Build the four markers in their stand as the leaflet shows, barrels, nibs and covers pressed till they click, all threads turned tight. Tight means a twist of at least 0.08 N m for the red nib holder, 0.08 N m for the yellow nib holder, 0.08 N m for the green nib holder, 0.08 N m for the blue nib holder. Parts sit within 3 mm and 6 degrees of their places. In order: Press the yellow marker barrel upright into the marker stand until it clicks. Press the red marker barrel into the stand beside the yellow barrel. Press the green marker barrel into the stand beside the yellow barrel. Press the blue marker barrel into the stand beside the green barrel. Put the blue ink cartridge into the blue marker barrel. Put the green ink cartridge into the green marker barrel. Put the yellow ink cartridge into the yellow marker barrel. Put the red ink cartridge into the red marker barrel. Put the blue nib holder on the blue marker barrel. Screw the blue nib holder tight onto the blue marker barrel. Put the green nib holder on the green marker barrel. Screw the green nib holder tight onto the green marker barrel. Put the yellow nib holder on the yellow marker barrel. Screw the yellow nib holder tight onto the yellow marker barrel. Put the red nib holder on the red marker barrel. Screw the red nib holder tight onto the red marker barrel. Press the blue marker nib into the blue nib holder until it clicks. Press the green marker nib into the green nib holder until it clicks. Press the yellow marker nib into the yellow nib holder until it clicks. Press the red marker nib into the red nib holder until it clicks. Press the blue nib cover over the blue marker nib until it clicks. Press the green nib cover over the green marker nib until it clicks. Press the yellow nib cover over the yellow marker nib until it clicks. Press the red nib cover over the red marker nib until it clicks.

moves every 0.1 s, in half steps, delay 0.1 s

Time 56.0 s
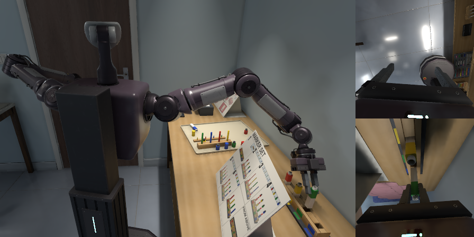C524 R630646408504576436600500506019e563552448 L358655553500600500599500483110e320553499

R499504498
hold
hold
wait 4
R497500500
R497504503
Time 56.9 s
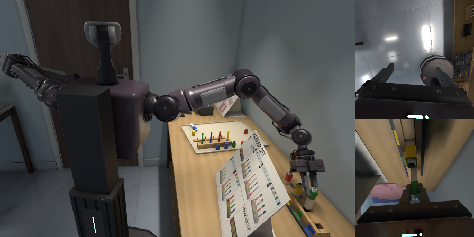C524 R630647408504577436600500507019e563552448 L358655553500600500599500483110e320553499

R496508501
R497510500
R499514498
R499516498
R497512497
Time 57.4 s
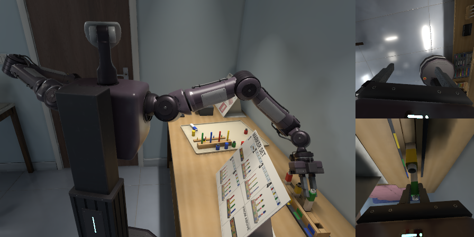C524 R630650408504577436600500506019e564554448 L358655553500600500599500483110e320553499

hold
R496498498
hold
hold
R497508500
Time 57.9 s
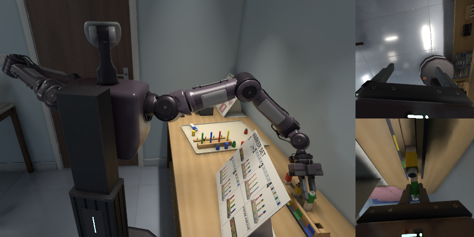C524 R630652408504577436600500507019e564555448 L358655553500600500599500483110e320553499

R497520500
R497528497
R497534497
R497534497
R497540497
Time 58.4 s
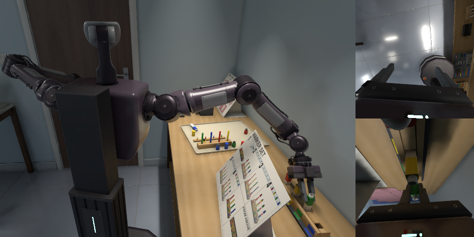C524 R630655409505576435600500506019e566559448 L358656553500600500599500483110e320552499

R497532497
hold
R497522497
hold
R497520497
R497508497
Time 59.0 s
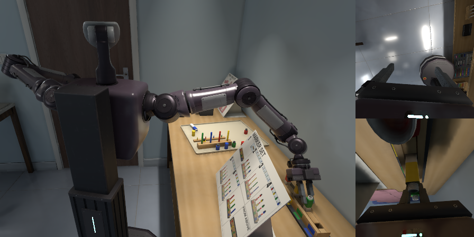C524 R630658409505575434600499506019e566561448 L358656553500600500599500483110e320553499

R497498497504500502514
R497496497
R497494497
hold
hold
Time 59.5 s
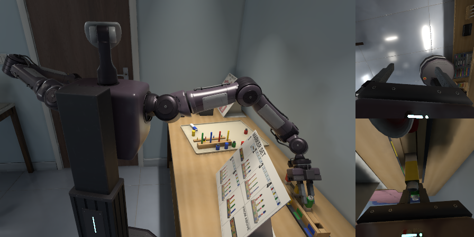C524 R630658408504577436600500507020e566559447 L358655553500600500599500483110e320553499

hold
R497498500
R497492505
R496484511
R496470520
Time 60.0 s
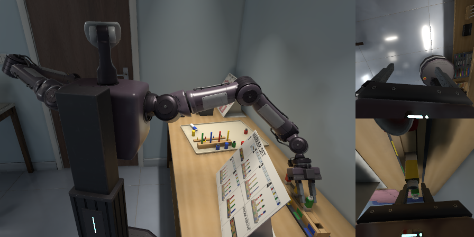C524 R630656409504577436600500506033e565558448 L358655553500600500599500483110e320553499

R495456528502500499500
R496452538507500499500
R493456548514498501503
R492466565523496502500
R492474583532494504500e486464480
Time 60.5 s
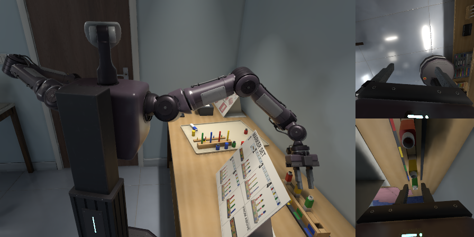C524 R629645420505581442600499508033e561547449 L358655553500600500599500483110e320553499

R491480597538494504500e487470469
R488486605544492505500
R488488613545492506500
R487488617546492508500
R488486618549492508500
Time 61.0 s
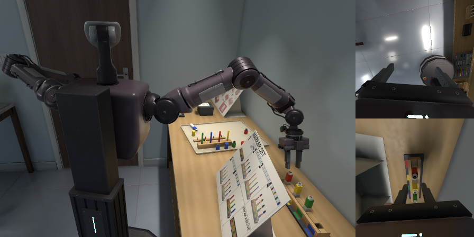C524 R627641449504597477599500514036e558541440 L358655553500600500599500483110e320552499

R485486615548492509500
R483488615545492509500
R477488615543492508500
R467488612541494507500
R462490609536494508500
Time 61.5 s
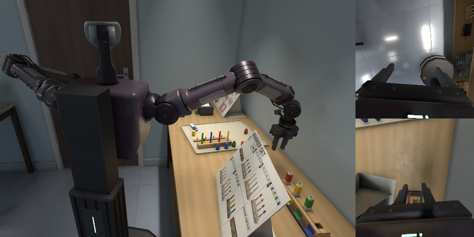C524 R622638481496598519598500522036e559545431 L358655553500600500599500483110e320552499

R454494606533494508500e513538481
R447496601529494507500e513540481
R442498595524496506500
R436502589521496506500
R428506585517496504500
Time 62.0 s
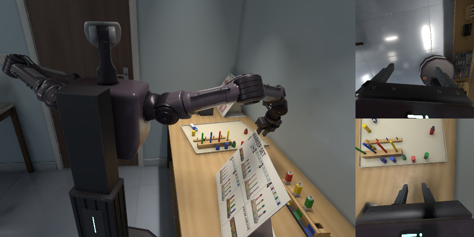C524 R609637510488589544596500527036e562554427 L358655553500600500599500483110e320552499

R424506581514498504500
R424506578511498504500
R423508576511498504500
R423510576511498504500
R423508576513498502500
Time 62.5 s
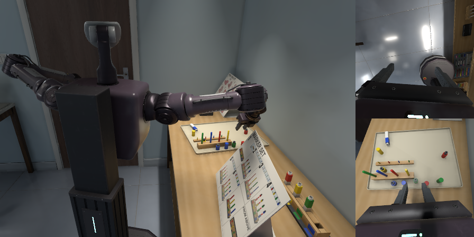C524 R589640533484583554596500529036e565563430 L358655553500600500599500483110e320552499

R425508575513500502500
R423508576511498504500
R423510576511498504500
R426510577510498502500
R425508575510498502500
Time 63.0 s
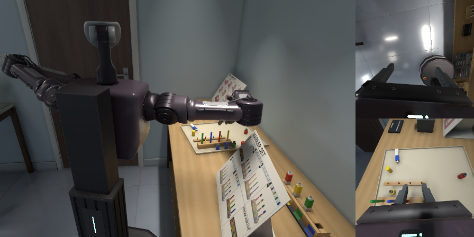C524 R568643555480576562595500530036e568583439 L358655553500600500599500483110e320552499

R423506576511498504500
R423506576511498504500
R425508575511498504500
R426508574511498504500
R428510570510498502500
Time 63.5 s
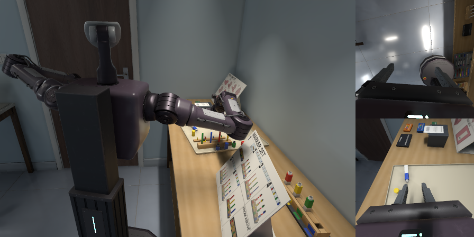C524 R550645575477570568595500532036e564600452 L358655553500600500599500483110e320553499

R442514558510500502500
R456520543507500502500
R476526521
R495526504
R502524496
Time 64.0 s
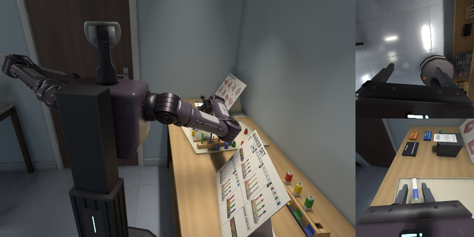C524 R536650589475565572594500533036e558609464 L358656553500600500599500483110e320553498

R502516496
R500510497
R499504498
R499502498
hold
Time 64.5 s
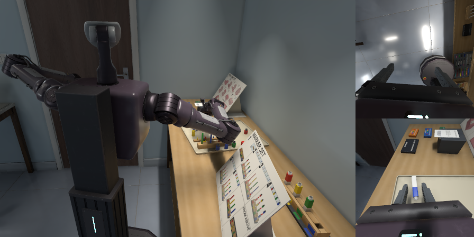C524 R536655589475565572594500533036e558611464 L358656553500600500599500483110e320553498

hold
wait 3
R503498497
hold
hold
hold
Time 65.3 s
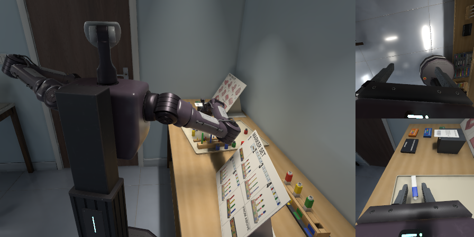C524 R536655589475565572594500533036e558611464 L358656553500600500599500483110e320553498

R499516498501498502500
R498536501501496502500
R496552501500496500500
R496558501500496500500
R499552498
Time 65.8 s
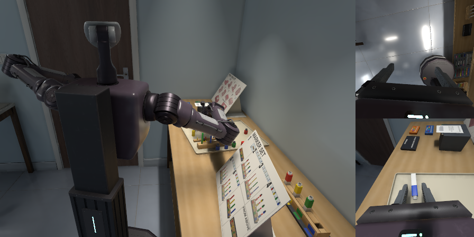C524 R536664590473565571593500536036e556614465 L358656553500600500599500483110e320553498

R500536497
R500522497
R499514498
hold
hold
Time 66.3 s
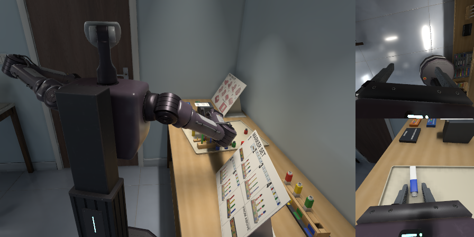C524 R535672590472564571593500536036e554616465 L358656553500600500599500483110e320553498

R500498497500500500473
hold
hold
hold
hold
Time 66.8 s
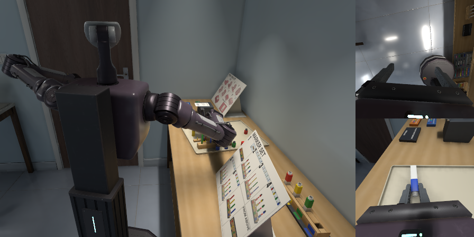C524 R535672590472564571593500536020e555616465 L358656553500600500599500483110e320553498

hold
hold
R500488497
R500476497
R503460497
R505446493
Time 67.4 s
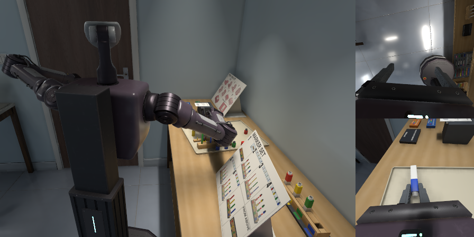C524 R536668590472564571593500536019e556614465 L358656553500600500599500483110e320553498

R514438483497500497500
R523440472495500497500
R536444459493502498500
R547452447490502498500
R554460438489502496500
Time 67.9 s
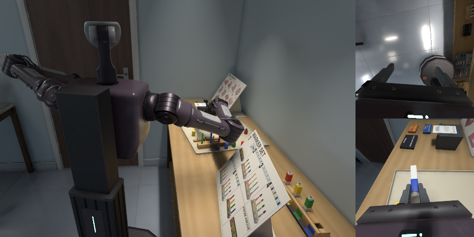C524 R544653581475569568594500535019e562605458 L358656553500600500598500483110e320553498

R561466430489502496500
R566472423488502495500
R570474419486502496500
R572478418486502496500
R573478416485502495500
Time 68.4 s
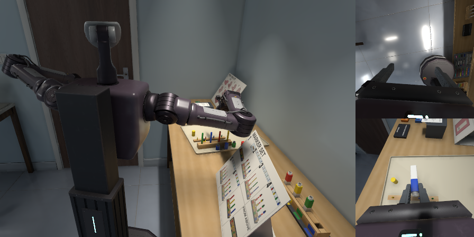C524 R562645560479577560594500533019e567589444 L358655553500600500599500483110e320553499

R573478416485504495500
R573476416485504495500
R572478415485502495500
R572478415486502496500
R570478416486504496500
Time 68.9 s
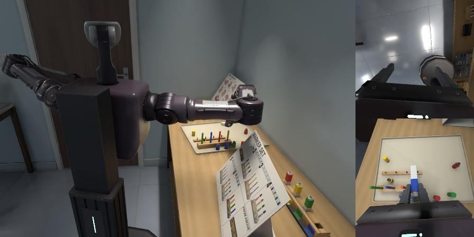C524 R581640539484585550595500530019e567574435 L358655553500600500599500483110e320553499

R572478418485504495500
R570478416485502495500
R572476415486502496500
R569478415485504495500e494476500
R568478413483504496500
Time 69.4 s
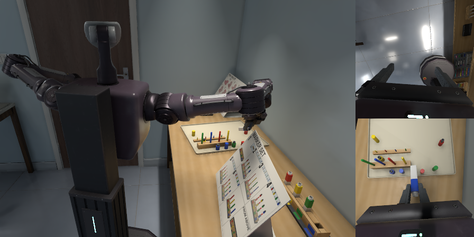C524 R603633514490592537596500527019e564560429 L358655553500600500599500483110e320553499

R564480408482502494500e491458511
R561480405482504494500e488452513
R553482402479504494500e488458513
R548484396476504494500e483454514
R540488390475506492500e483454514
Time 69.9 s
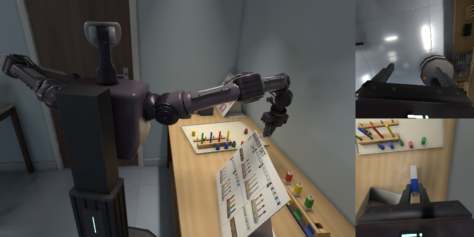C524 R618629491495598521597500524019e562551431 L358655553500600500599500483110e320553499

R533490388474506494500e486466512
R526492386472506492500
R519494384471506493500
R513494383469506495500e485470513
R509496382469506495500
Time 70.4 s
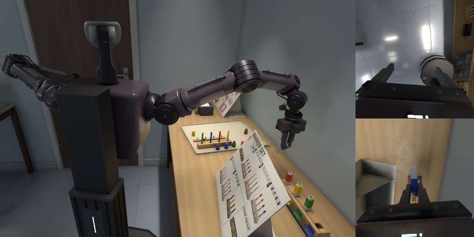C524 R627627457501600493598500518019e557540433 L358655553500600500599500483110e320553499

R508496380469506495500
R508496380469506495500
R509494382468506493500
R508494383469506495500
R506496384468506496500
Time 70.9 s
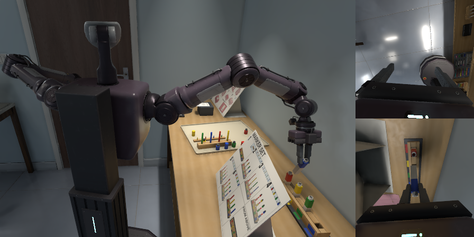C524 R629627427505594467599500513019e555537434 L358655553500600500599500483110e320552499

R506498390470506496500
R505502395473506497500
R506504403473504497500
R505510417476504497500
R503518429480504498500e516532497
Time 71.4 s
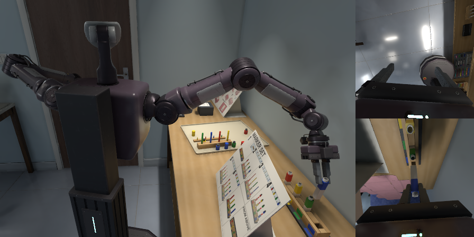C524 R631628399504582443600500508019e557541435 L358655553500600500599500483110e320552499

R501528452486502499500
R499538474
R498542489497500500500
R499540496499500498500
R497536500
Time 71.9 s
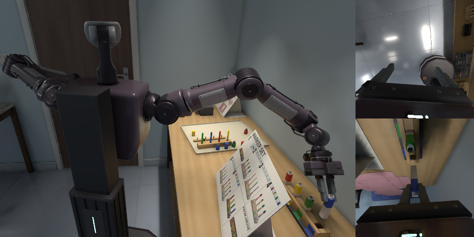C524 R632638390504576436600500506019e562550435 L358655553500600500599500483110e320552499

R497530500
R497522500
R499514498
R497510497
R497506497
